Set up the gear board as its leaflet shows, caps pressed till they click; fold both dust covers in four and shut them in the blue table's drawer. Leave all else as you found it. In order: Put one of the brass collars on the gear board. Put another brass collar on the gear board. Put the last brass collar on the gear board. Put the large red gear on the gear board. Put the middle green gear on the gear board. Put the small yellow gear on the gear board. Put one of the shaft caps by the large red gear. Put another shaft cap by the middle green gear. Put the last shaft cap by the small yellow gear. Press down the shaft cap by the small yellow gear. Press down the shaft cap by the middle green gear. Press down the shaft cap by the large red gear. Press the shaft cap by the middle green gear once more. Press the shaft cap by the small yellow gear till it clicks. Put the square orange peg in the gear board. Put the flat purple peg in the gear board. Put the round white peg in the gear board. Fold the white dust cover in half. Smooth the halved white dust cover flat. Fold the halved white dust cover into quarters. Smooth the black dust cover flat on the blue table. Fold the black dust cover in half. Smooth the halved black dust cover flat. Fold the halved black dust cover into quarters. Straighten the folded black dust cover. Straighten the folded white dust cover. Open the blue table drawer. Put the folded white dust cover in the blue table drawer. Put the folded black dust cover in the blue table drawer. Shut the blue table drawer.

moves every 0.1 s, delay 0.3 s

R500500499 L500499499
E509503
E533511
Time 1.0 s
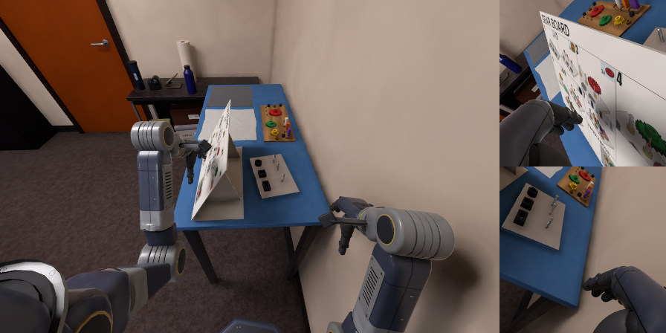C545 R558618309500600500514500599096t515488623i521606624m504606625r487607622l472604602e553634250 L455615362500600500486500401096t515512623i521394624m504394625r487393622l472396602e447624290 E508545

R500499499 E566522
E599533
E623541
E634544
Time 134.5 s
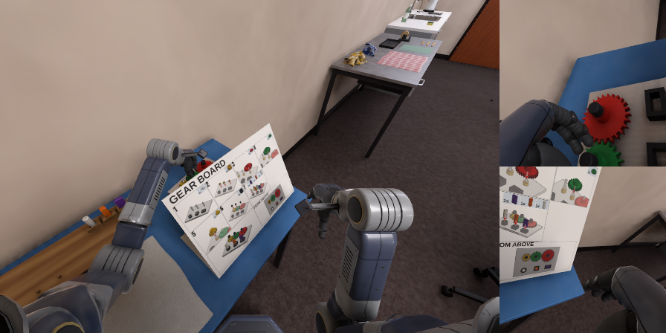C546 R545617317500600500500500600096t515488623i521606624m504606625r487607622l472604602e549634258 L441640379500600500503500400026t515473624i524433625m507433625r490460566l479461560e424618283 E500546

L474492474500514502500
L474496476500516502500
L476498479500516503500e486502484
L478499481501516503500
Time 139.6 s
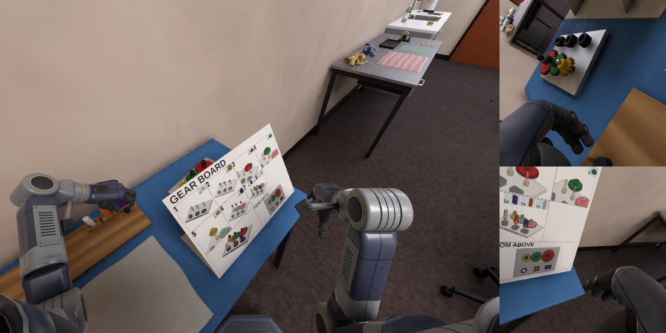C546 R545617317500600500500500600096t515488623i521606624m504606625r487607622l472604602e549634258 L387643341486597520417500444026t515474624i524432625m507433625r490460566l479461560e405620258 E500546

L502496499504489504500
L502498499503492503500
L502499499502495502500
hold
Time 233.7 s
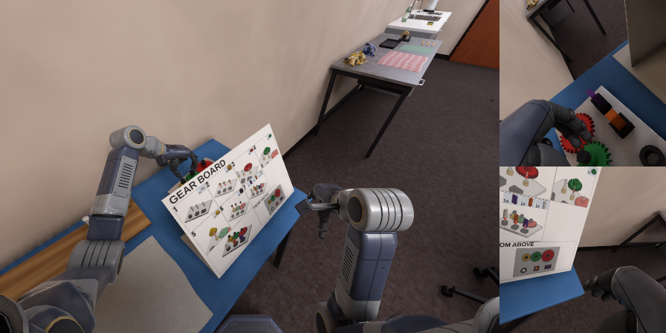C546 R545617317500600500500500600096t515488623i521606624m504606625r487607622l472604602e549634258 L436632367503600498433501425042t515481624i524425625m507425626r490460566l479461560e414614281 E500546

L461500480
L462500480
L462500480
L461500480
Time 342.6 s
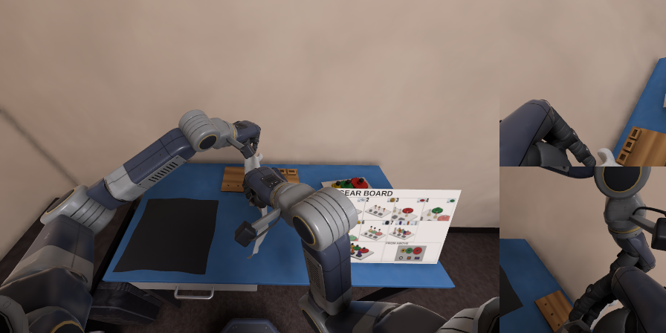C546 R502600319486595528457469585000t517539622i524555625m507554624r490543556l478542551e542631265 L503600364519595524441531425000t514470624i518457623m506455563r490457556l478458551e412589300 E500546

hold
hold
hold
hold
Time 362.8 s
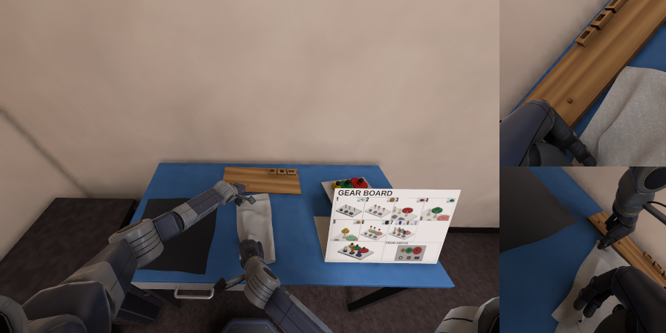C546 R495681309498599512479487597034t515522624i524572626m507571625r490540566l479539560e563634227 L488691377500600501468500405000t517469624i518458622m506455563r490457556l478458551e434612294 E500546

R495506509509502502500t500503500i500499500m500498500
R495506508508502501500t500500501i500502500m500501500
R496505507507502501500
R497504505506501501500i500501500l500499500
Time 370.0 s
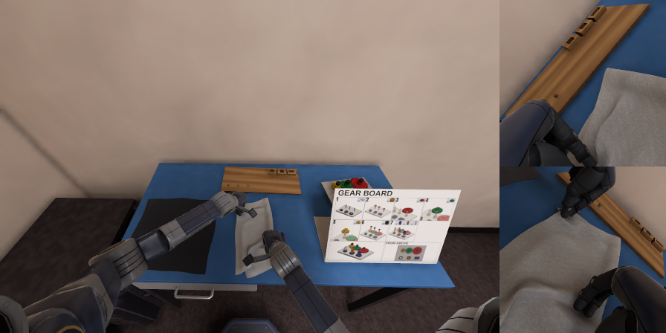C546 R517691320500600503492497600028t514528623i524571625m507572625r490541561l479540556e561634225 L490688361500600500463500407000t517469624i518458622m506455563r490457556l478458551e424618284 E500546

R496505479499505499500r500500502 L502500487500503500500
R496505480500505499500l500500501 L502500488500502500500
R496506481500505500500e508498498 L502500489500502500500
R496505483499505500500 L501500489500502500500
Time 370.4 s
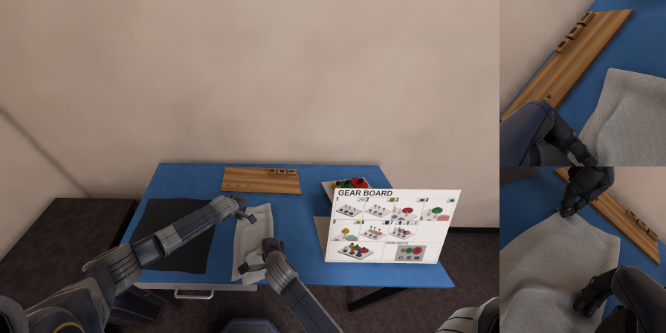C546 R516691313500600502500498600028t514528623i524571625m507572625r490541564l479540557e563633222 L491688356500600501459501409000t517469624i518458622m506455563r490457556l478458551e422620280 E500546

R497505485499504500500t501494502 L502499491499502500500
R498506487499503500500 L501499493499502500500
R499506489499502499500l501500501 L501499494
R499506491 L501500495
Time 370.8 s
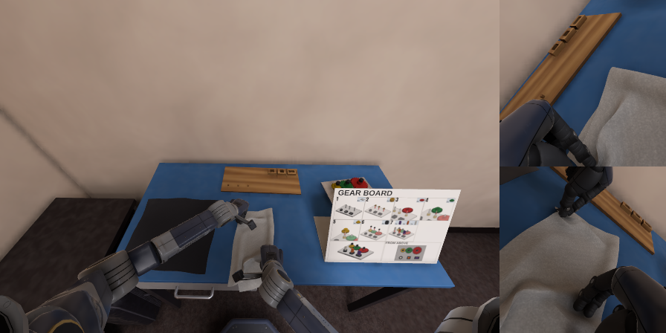C546 R514691307500600503506497600028t514528623i524571625m507572625r490541564l478540558e566632221 L492688351500600500456500410000t517469624i518458622m506455563r490457556l478458551e421621278 E500546

R500506493500501500500
hold
hold
R501506496499500499500
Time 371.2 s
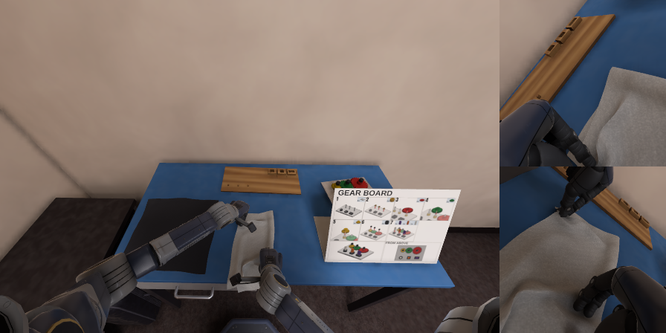C546 R513691305500600503509497600027t514529623i524571625m507572625r490541564l479540559e566632221 L492688350500600500455500411000t517469624i518458622m506455563r490457556l478458551e421621277 E500546

hold
hold
L500499499501501500500
hold
L500500499500500500500
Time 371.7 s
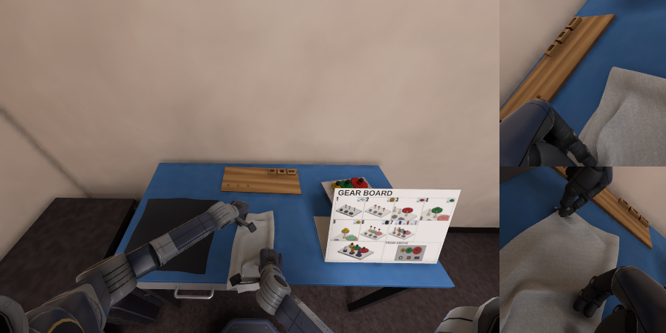C546 R513691305500600502509498600027t514529623i524571625m507572625r490541565l479540559e566632221 L492688350500600500455500411000t517469624i518458622m506455563r490457556l478458551e421621277 E500546

R501506494 L500500498
R501506493 L500500496
R501506491 L500499494
R501506489 L500499492
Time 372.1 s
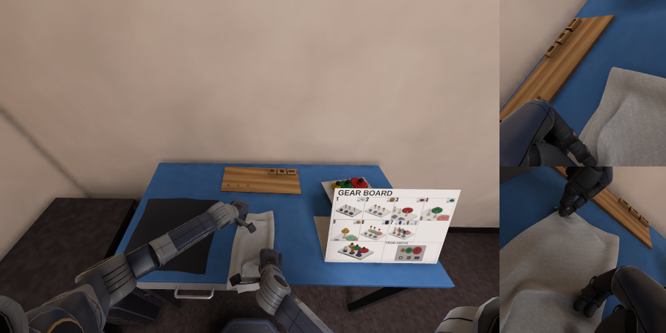C546 R513691305500600502509498600027t514529623i524571625m507572625r490541565l479540559e566632221 L492688350500600500455500411000t517469624i518458622m506455563r490457556l478458551e421621276 E500546

R501505489 L500500493
R500504491 L500500495
R500500493
R501494495
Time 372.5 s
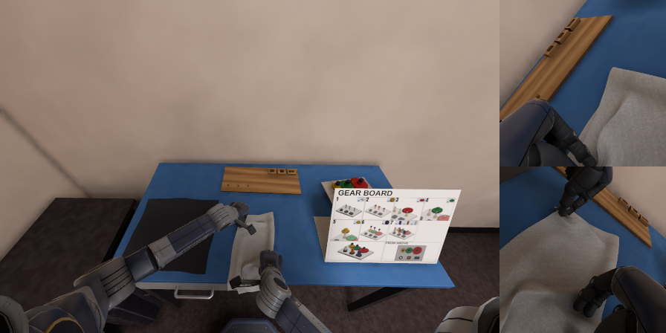C546 R513691302500600502509498600027t515529623i524571625m507572625r490541565l479540559e567632219 L492688347500600500455500411000t517469624i518458622m506455563r490457556l478458551e420623274 E500546

R499486495m500499501
R495479493t500499500
R493478491t500495500i500506500m500505500r500499501l500499501 L500499498
R492481489t500495500
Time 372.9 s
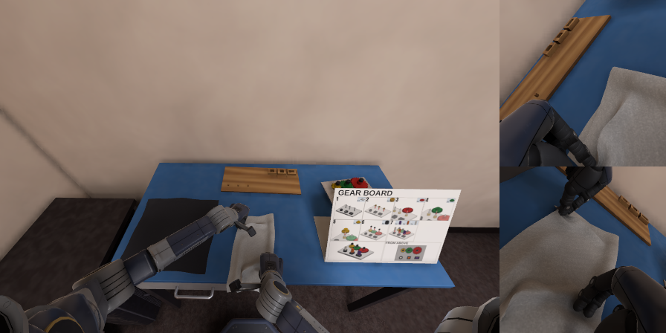C546 R513689300501600502509498600033t515523624i524570625m507572625r490541565l479540559e568631218 L492688346500600500455500411000t517469624i518458622m506455563r490457556l478458551e420623273 E500546

R495488492r500500501
R498495496
hold
hold
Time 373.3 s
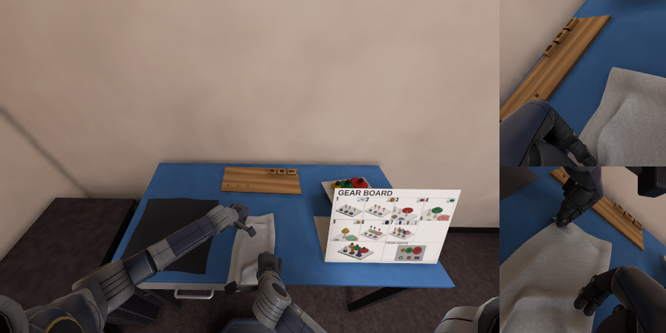C546 R510681297500600502509498600042t515519624i524575625m507576625r490540565l479539559e569631218 L492687346500600500455500411000t517469624i518458622m506455563r490457556l478458551e420623273 E500546

hold
hold
R500499499
Re500504500 L500499499e498501504
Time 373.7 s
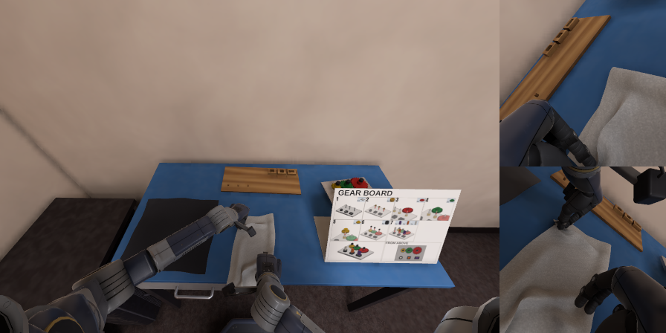C546 R510680297501600502509498600043t515518624i524576625m507576625r490540566l479539560e569631218 L492688346500600500455500411000t517469624i518458622m506455563r490457556l478458551e420623273 E500546

Re500507501 Le497504504
Re500510501 Le497507503
Re499512501 Le497509502
R500499499e499515502 L500499499e497511503
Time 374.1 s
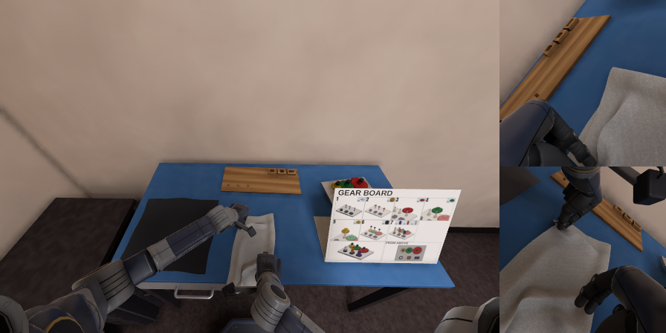C546 R510679297501600502509498600043t515518624i524576625m507576625r490540566l479539560e569631219 L492687346500600500455500411000t517469624i518458622m506455563r490457556l478458551e419623274 E500546

Re499518502 Le496513503
Re498520503 Le496515504
Re498522504 Le496515504
Re497522505 Le496515505
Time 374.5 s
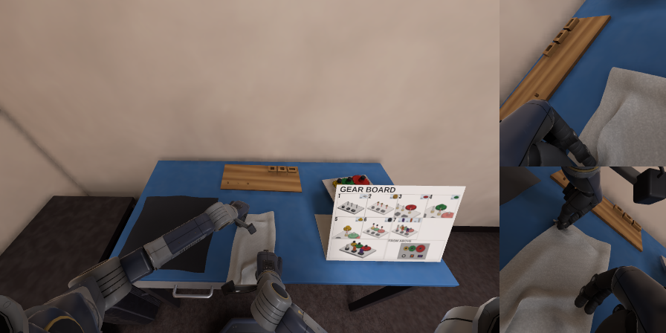C546 R510673297501600502509498600043t515518624i524576625m507576625r490540566l479539560e569632219 L492681346500600500455500411000t517469624i518458622m506455563r490457556l478458551e418622275 E500546

Re497522506 Le497515505
Re496522506 Le497515505
Re495523507 Le497514506
Re495523508 Le497514507
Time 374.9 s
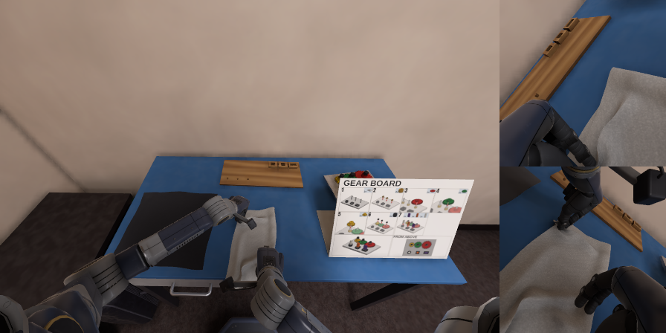C546 R510665297500600502509498600043t515518624i524576625m507576625r490540566l479539560e568633221 L492672346500600500455500411000t517469624i518458622m506455563r490457556l478458551e416620276 E500546

Re495523509 Le498514507
Re494523510 Le498514507
Re493523510 Le498514507
Re494520510 Le498512506
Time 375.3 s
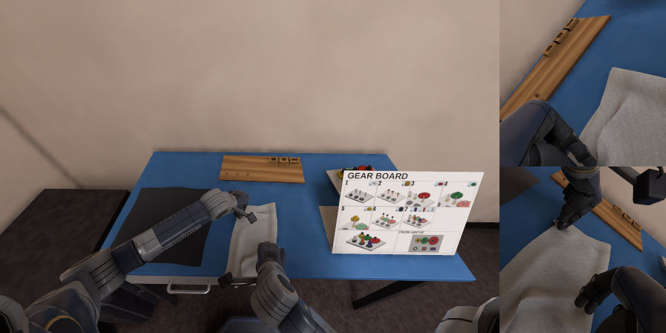C546 R510656297500600502509498600043t515518624i524576625m507576625r490540566l479539560e566634224 L492663346500600500455500411000t517469624i518458622m506455563r490457556l478458551e415618279 E500546

Re495516509 L500500499e499509505
R500500499e496512507 Le499507504
R500501499e497509505
Re498506503
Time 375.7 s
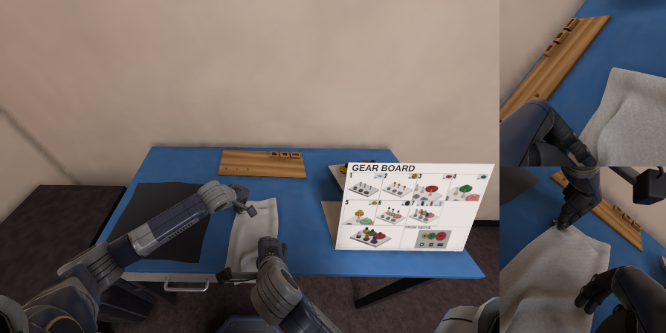C546 R510648297500600502509498600043t515518624i524576625m507576625r490540566l479539560e563635228 L492655346500600500455500411000t517469624i518458622m506455563r490457556l478458551e414615281 E500546

hold
hold
hold
L500501500
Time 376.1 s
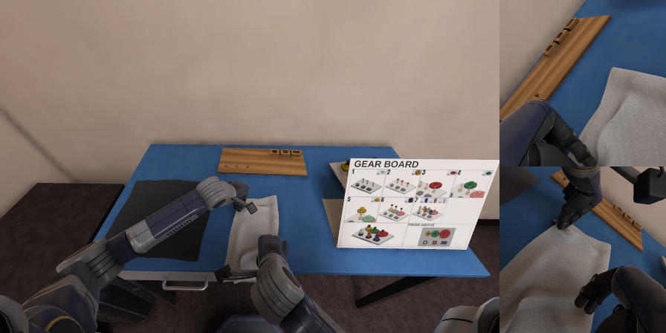C546 R510645297500600502509498600043t515518624i524576625m507576625r490540566l479539560e562635230 L492653346500600500455500411000t517469624i518458622m506455563r490457556l478458551e414614282 E500546

L500500501 B499500500
L501500502 B497500500
L500500503 B496500500
L500499504 B495500500
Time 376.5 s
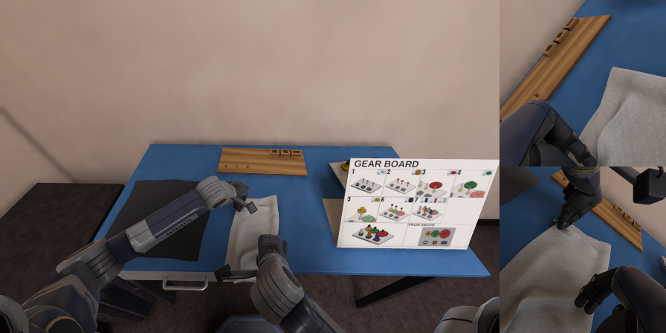C546 R510645296501600502509498600043t515518624i524576625m507576625r490540566l479539560e562635229 L492653347500600500455500411000t517469624i518458622m506455563r490457556l478458551e414614282 E500546

L500499506 B493500500
L500500507 B492500500
L500500508 B491500500
L501499509 B490500500
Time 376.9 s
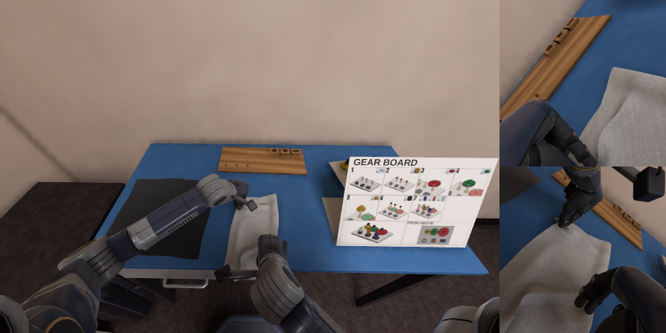C546 R510645296501600502509498600043t515518624i524576625m507576625r490540566l479539560e562635229 L492653349500600500455500411000t517469624i518458622m506455563r490457556l478458551e414613283 E500546

L501499511 B488500500
L500499511 B487500500
L500499512 B487500500
L500499513 B486500500
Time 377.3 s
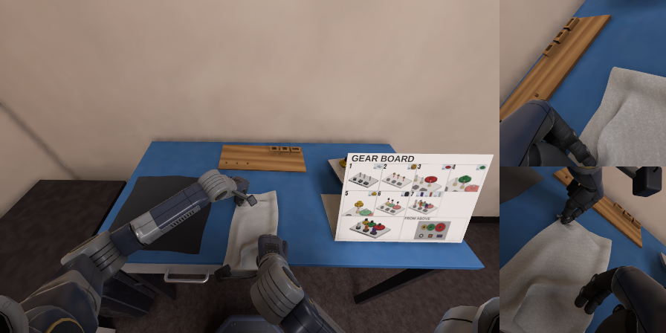C546 R510645296501600502509498600043t515518624i524576625m507576625r490540566l479539560e562635229 L492653353500600500455500411000t517469624i518458622m506455563r490457556l478458551e415612286 E500546

L500500514 B485500500
L500500515 B485500500
L501499515e504492511 B484500500
L500499516e504491511 B484500500
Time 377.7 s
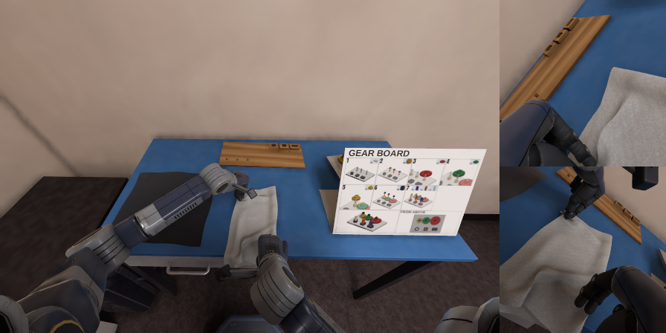C546 R510645296501600502509498600043t515518624i524576625m507576625r490540566l479539560e562635229 L492653360500600500455500411000t517469624i518458622m506455563r490457556l478458551e417610289 E500546

L500499515 B484500500
L500499516 B483500500
L500500515 B483500500
L500499515 B484500500
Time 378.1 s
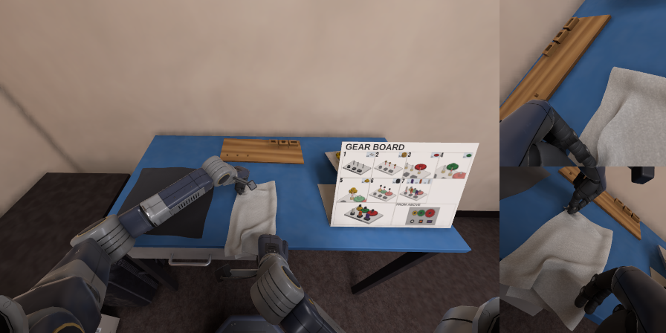C546 R510645297501600502509498600043t515518624i524576625m507576625r490540566l479539560e562635230 L492653367500600500455500411000t517469624i518458622m506455563r490457556l478458551e419606294 E500546

L500499515 B484500499
L500500515 B484500499
L500499514 B485500500
L500499514 B485500500
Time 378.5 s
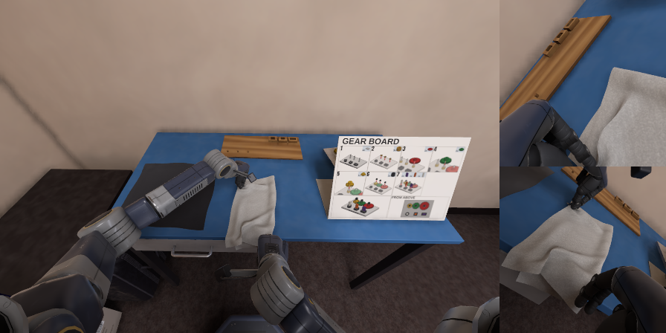C546 R510645296501600502509498600043t515518624i524576625m507576625r490540566l479539560e562635230 L492653374500600500455500411000t517469624i518458622m506455563r490457556l478458551e422604297 E500546

L500500513 B486500500
L501499512 B487500500
L500499512 B488500500
L500500511 B488500500
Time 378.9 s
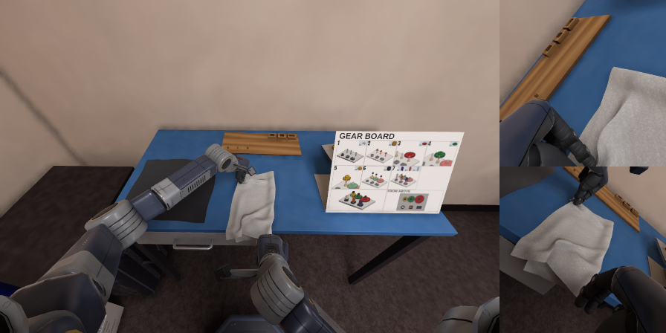C546 R510645296501600502509498600043t515518624i524576625m507576625r490540566l479539560e562635230 L492653381500600500455500411000t517469624i518458622m506455563r490457556l478458551e426601300 E500546

L500499509 B490500500
L500498507 B491500500
L500499507 B492500500
L500500506 B493500500
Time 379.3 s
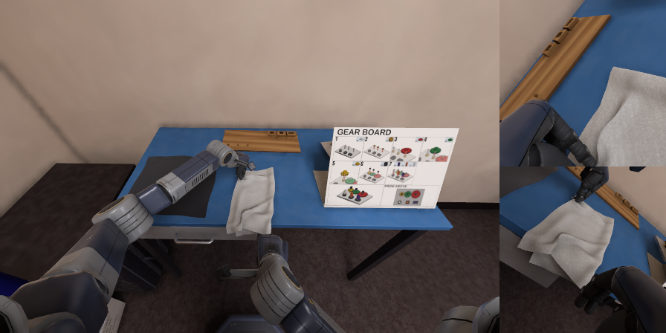C546 R510645296501600502509498600043t515518624i524576625m507576625r490540566l479539560e562635230 L492653386500600500455500411000t517469624i518458622m506455563r490457556l478458551e429599303 E500546

L500500504 B495500500
L500499503 B496500500
hold
L500499500
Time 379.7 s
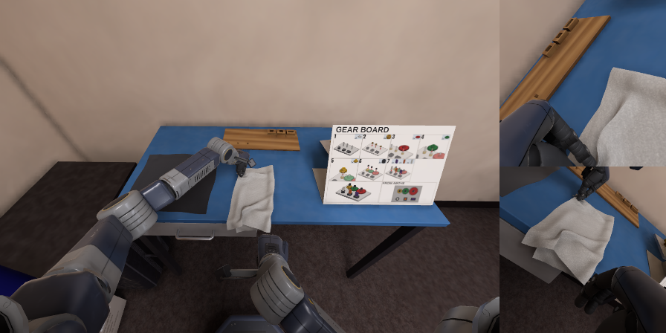C546 R510645297501600502509498600043t515518624i524576625m507576625r490540566l479539560e562635230 L492653389500600500455500411000t517469624i518458622m506455563r490457556l478458551e431598304 E500546

hold
hold
hold
hold
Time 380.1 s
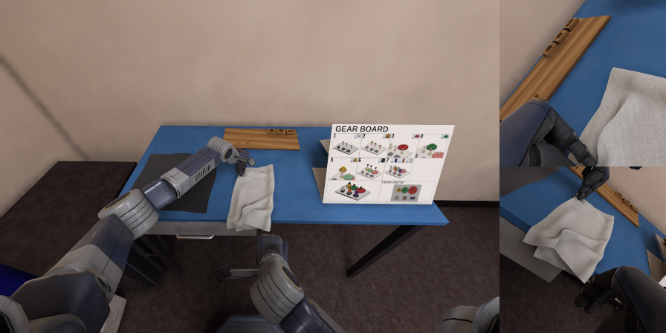C546 R510645296501600502509498600043t515518624i524576625m507576625r490540566l479539560e562635229 L492653389500600500455500411000t517469624i518458622m506455563r490457556l478458551e432598304 E500546

R498500500502499500500t500494500i500505500m500505500
R496501502505499500500
R492503504509499500500
R489504506512498499500
R488505507514497499500
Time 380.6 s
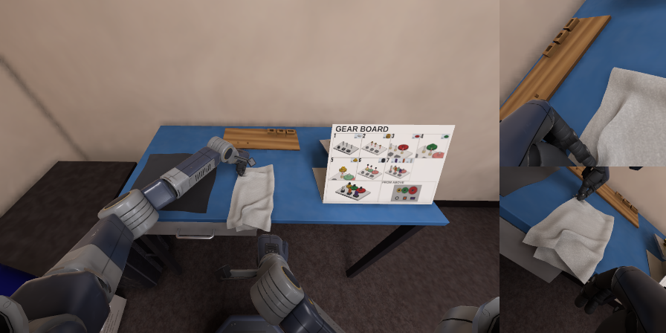C546 R509645297501600505508495600051t515514624i524580625m507580625r490540566l479539560e563635229 L492653389500600500455500411000t517469624i518458622m506455563r490457556l478458551e432598304 E500546

R487506508515497500500
R487506508516497500500
R487506508516497500500
R487507507516497500500
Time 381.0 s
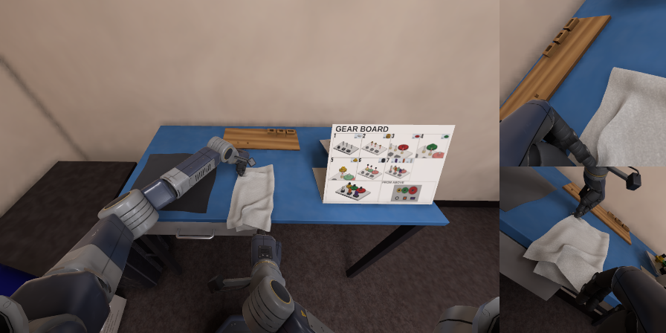C546 R505647301501598522505478597054t515512624i524581625m507581625r490540566l479539560e567633226 L492653389500600500455500411000t517469624i518458622m506455563r490457556l478458551e432598304 E500546

R487507507516497500500
R488507507516498500500
R488507507516499500500
R488507507516499500500
